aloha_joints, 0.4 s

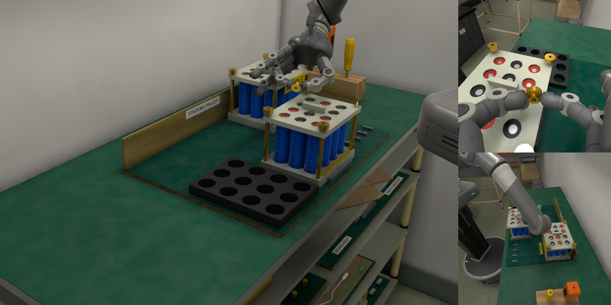R joints -1 64 -15 72 2 128 -112, 574 97 187, -54 69 -48, 78 62 0, 17, tips 0 -22 158, 30 99 175, 0 18 160, -30 94 176. Torso joints 838. Base. Camera -393 843 623, 77 -45 -45, -50 -87 2
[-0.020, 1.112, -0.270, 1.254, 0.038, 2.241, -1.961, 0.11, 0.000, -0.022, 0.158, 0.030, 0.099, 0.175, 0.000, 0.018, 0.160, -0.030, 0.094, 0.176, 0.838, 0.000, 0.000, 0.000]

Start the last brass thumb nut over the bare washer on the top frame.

[0.016, 1.204, -0.214, 1.164, -0.018, 2.298, -1.991, 0.01, 0.000, -0.018, 0.156, 0.030, 0.100, 0.174, 0.000, 0.012, 0.158, -0.030, 0.094, 0.176, 0.838, 0.000, 0.000, 0.000]
